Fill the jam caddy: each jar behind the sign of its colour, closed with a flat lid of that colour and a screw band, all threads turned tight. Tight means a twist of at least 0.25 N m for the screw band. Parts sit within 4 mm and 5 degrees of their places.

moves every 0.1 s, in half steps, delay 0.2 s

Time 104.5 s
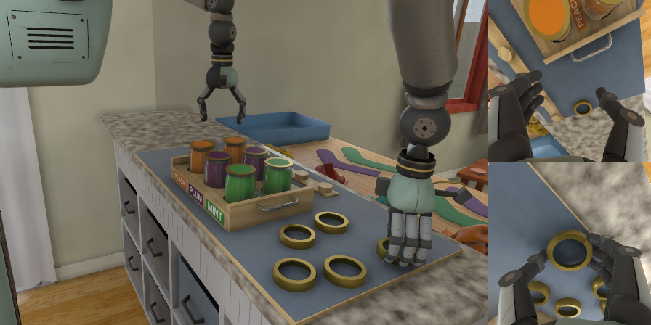C519 R577590401500600500485500401067t500458645i523535646m500542647r477535646e538476351 L488560522501600500400501498085t500552645i523449647m500449647r477449646e424459546

R456440543500464500500 L464548580502494500500e466528517
R444442559500454500500 L464552582500494500500e470530514
R439450564500452500500 L468552581500494500500e475528511
R436452568500450500500 L468552579500494500500e484528507
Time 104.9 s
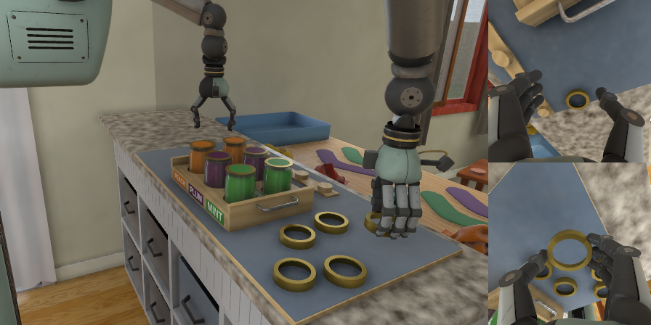C519 R569577410500600501511500401067t500458645i523535647m500542647r477535647e538468352 L480572542501600500400501493085t500552645i523449647m500449647r477449646e414466551

R437454564500450500500 L471546567500494500500
R439452564500450500500 L475540556
R439452564500450500500 L484532535502496500500
R439454564500450502500 L492520517502496500500
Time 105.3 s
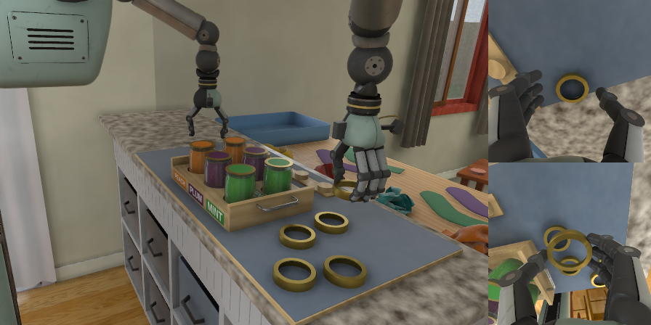C519 R557568423501600501543500410067t500458645i523535647m500542647r477535647e538463357 L474582556500600500401500489085t500552645i523449647m500449647r477449646e410470552

R436462568500450502500 L495510505
R434472569500450500500e494474572
R432482569500452500500
R431486573500450500500
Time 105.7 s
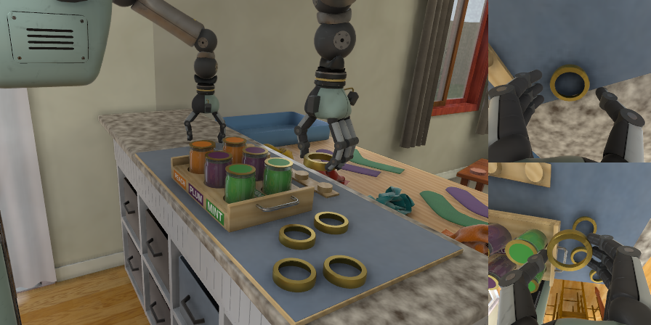C519 R543559438500600500573500432067t500458645i523535647m500542647r477535647e538456368 L472586560500600500401500487085t500552645i523449647m500449647r477449646e410473552

R431490573500450500500
R431494573502450500500
R433496573502452502500
R434500569500452500500
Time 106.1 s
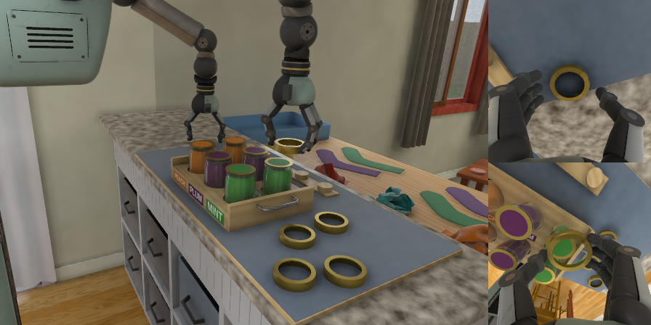C519 R526556456500600500595500469067t500458645i523535647m500542647r477535647e535452389 L472586560500600500401500487085t500552645i523449647m500449647r477449646e410473552

R442514559500452500500
R453526547502452500500
R471526528502458500500e480506545
R485520511500470500500
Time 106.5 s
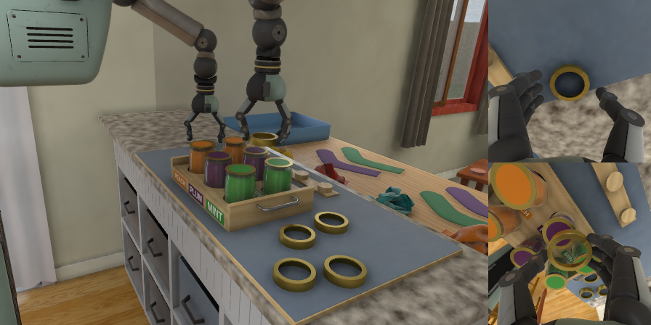C519 R515559469500600500600500500067t500458645i523535647m500542647r477535647e530452402 L472586560500600500401500487085t500552645i523449647m500449647r477449646e410473552

R495508503502484500500
R498502498
hold
hold
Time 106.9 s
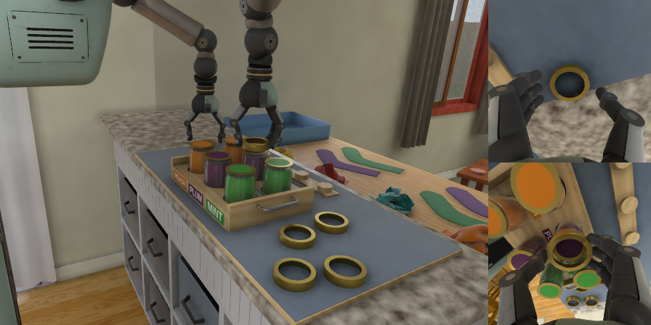C519 R512562473500600501598500520067t500458645i523535647m500542647r477535647e527453408 L472586560500600500401500487085t500552645i523449647m500449647r477449646e410473552

hold
hold
R501498496 L501498496
R501498494 L503496495
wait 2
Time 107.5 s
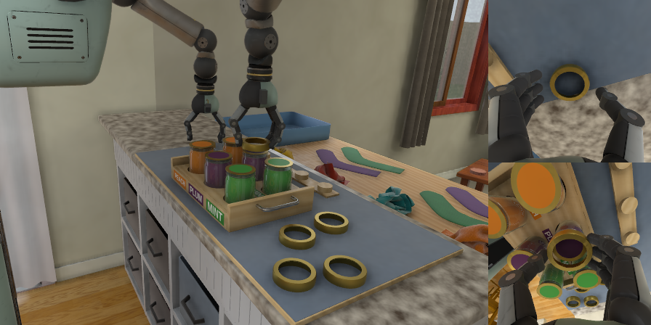C519 R512562472500600501598500519067t500458645i523535647m500542647r477535647e528453408 L473586560500600500401500487085t500552645i523449647m500449647r477449646e410473552

hold
L498498498
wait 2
R498502498498500500500
R496506499
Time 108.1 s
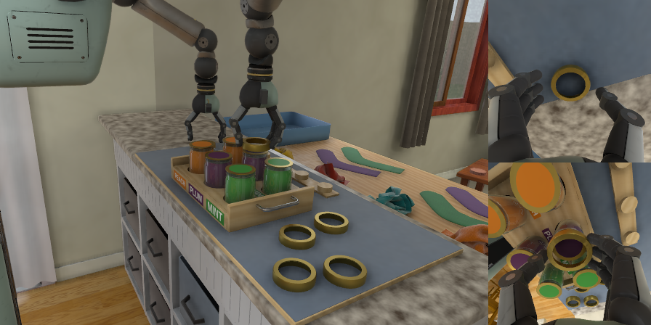C519 R512562472500600501598500519067t500458645i523535647m500542647r477535647e528453408 L473586560500600500401500487085t500552645i523449647m500449647r477449646e410473552

R496508501
R496508499
R498510498
R499510496
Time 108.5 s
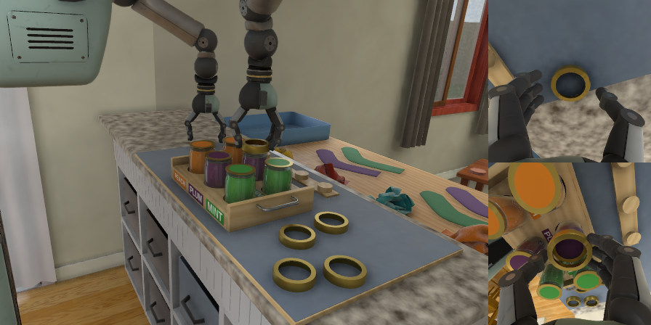C519 R511564473500600500598500519067t500458645i523535647m500542647r477535647e527454409 L473586560500600500401500487085t500552645i523449647m500449647r477449646e410473552

R499510496
R498510498
R498510498
R498506498500534500500
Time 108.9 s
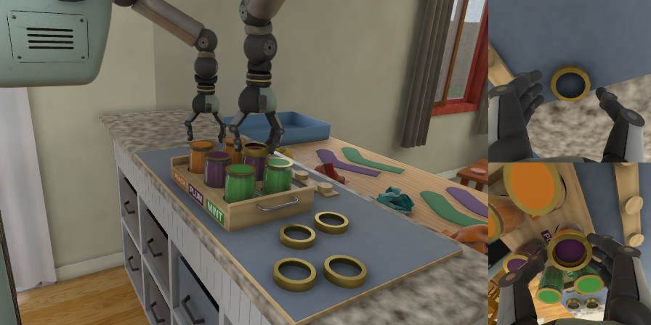C519 R511566473500600500598500519067t500458645i523535647m500542647r477535647e527456410 L473586560500600500401500487085t500552645i523449647m500449647r477449646e410473552

R498506498500578500500
R500506498500604500500
R500506498500612500500
R498506498500612500500
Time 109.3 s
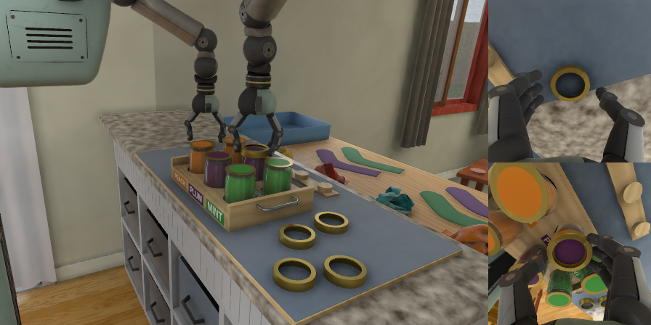C519 R511567473500600500598500483066t500458645i523535647m500542646r477535646e529460409 L473586560500600500401500487085t500552645i523449647m500449647r477449646e410473552

R498506498502612500500
R498506498502614500500e505528497
R498506498500614500500e499510504
R498506498500612500500e500502502
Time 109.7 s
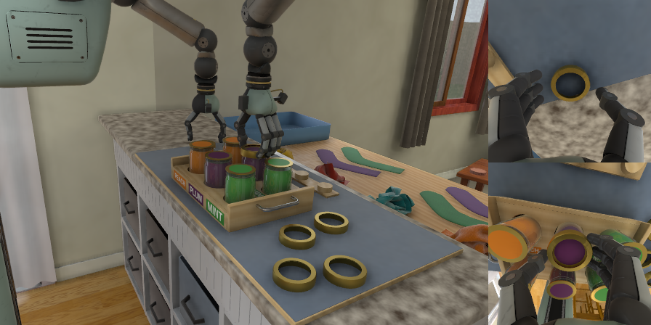C519 R511567473500600500553500415066t500458645i523535647m500542646r477535646e531466407 L473586560500600500401500487085t500552645i523449647m500449647r477449646e410473552

R498506498500614500500e500502502
R499506496500614500500
R499506496500614500500e500506502
R499506496502612500500
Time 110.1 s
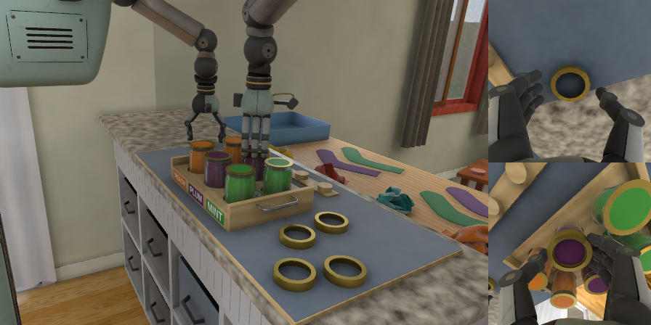C519 R511567473500600500473500404066t500458645i523535647m500542646r477535646e531466407 L473586560500600500401500487085t500552645i523449647m500449647r477449646e410473552

R498506498500612500500e500504502
R498506498500612500500e499506504
R498506498500612500500e500500502
R499506496500614500500e500504502
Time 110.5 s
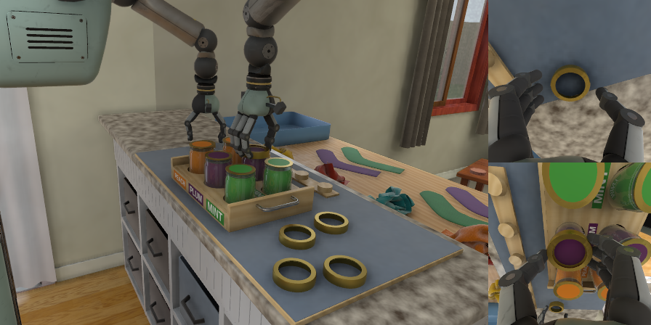C519 R511567473499600500411500455066t500458645i523535647m500542646r477535646e531466407 L473586560500600500401500487085t500552645i523449647m500449647r477449646e410473552

R498506498500614500500e499512504
R498506498500612500500e499508504
R499506496500612500500e500504502
R499506496500612500500e497498505
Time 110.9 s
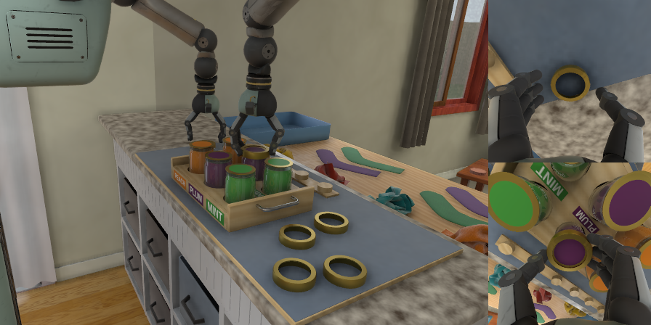C519 R511568473500600501407499537066t500458645i523535647m500541646r477535646e531467407 L473586560500600500401500487085t500552645i523449647m500449647r477449646e410473552

R498506498500614500500
R498506498500614500500e499506504
R498506498500612500500e499506504
R499506496500612500500e497498505
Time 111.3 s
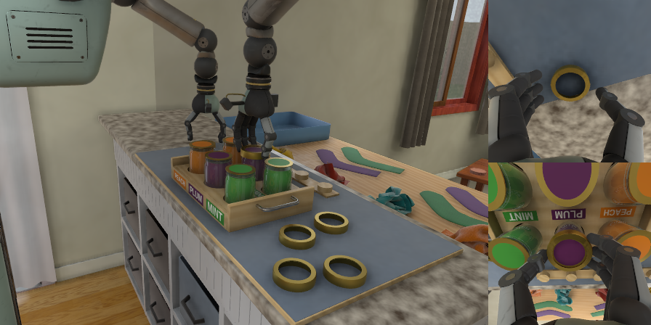C519 R511568473500600501465499594066t500457645i523535647m500541646r477534646e531467407 L473586560500600500401500487085t500552645i523449647m500449647r477449646e410473552

R499506496500610500500
R499504496500580500500
R501504496500536500500e500508502
hold
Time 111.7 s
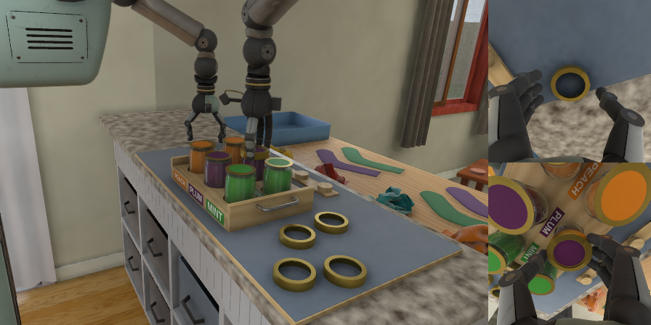C519 R511568473500600501542499591066t500458645i523535647m500541646r477535646e531468407 L473586560500600500401500487085t500552645i523449647m500449647r477449646e410473552

hold
Rt500518497i500491498m500487499r500491498 L498514500t500497500i500501500r500501500
R501502496t500508499i500496499m500494500r500496499 L496530501t500493500i500504500m500504500r500505500
Rt500499500i500500501m500501500r500500501 L496526499t500490500i500507500m500507500r500508500
